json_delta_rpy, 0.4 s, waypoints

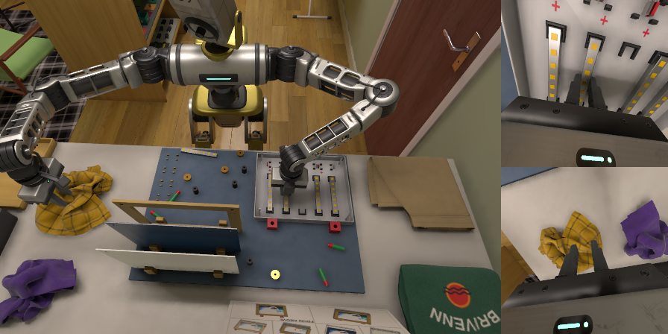R 458 -421 992, 0 1 -100, 100 -6 0, 24. L 365 216 831, 0 0 -100, 6 100 0, 14. Base. Camera 807 95 1726, -52 0 -86, 0 100 0

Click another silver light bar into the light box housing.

{"right": {"position": {"x": 1.1, "y": 0.7, "z": -0.5}, "rotation": {"roll": -0.1, "pitch": 0.1, "yaw": 0.0}}, "left": {"position": {"x": -1.5, "y": 1.0, "z": -9.2}, "rotation": {"roll": 0.2, "pitch": 0.9, "yaw": 0.0}, "grip": 0.00}, "base": {"forward": -0.4, "left": 0.0, "turn_left": 0.0}}
